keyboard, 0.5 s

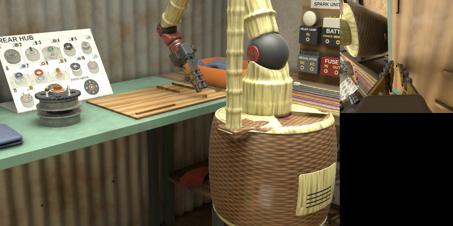R 111 413 1836, 46 78 -44, -56 63 54, 15. Base. Camera 1306, 0 27 96, 100 1 0

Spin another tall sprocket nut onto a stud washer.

> d7 r1 s4 i15 e4 j15 z12
